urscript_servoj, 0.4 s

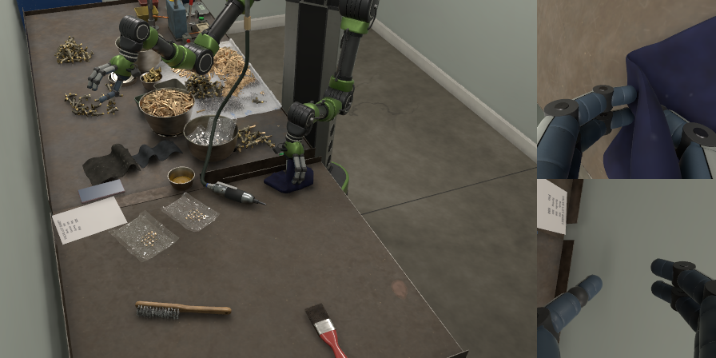R joints 14 52 83 0 -108 0, 827 -408 354, 89 -22 -39, 38 -9 92, 45, tips 0 -32 145, 12 31 146, -12 31 146. L joints -7 9 106 6 -101 57, 613 206 36, 60 37 -70, -36 -66 -66, 0, tips 0 16 147, 12 0 140, -12 1 140. Torso joints 511. Camera 2031 684 1286, -71 -29 -64, -40 92 2
servoj([0.2455, 0.9124, 1.4442, -0.0023, -1.8843, -0.0025]) # right
rq_move(163) # right
set_thumb([0.000, -0.032, 0.145]) # right
set_index([0.012, 0.031, 0.146]) # right
set_middle([-0.012, 0.031, 0.146]) # right
servoj([-0.1201, 0.1642, 1.8477, 0.1110, -1.7595, 0.9902]) # left
rq_move(255) # left
set_thumb([0.000, 0.016, 0.147]) # left
set_index([0.012, 0.000, 0.140]) # left
set_middle([-0.012, 0.001, 0.140]) # left
set_torso([0.511])

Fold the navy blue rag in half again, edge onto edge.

set_index([0.012, 0.031, 0.147]) # right
set_middle([-0.012, 0.031, 0.147]) # right
servoj([-0.1769, 0.2298, 1.7584, 0.0731, -1.7256, 1.1148]) # left
set_thumb([0.000, 0.010, 0.146]) # left
set_index([0.012, 0.003, 0.139]) # left
set_middle([-0.012, 0.002, 0.139]) # left
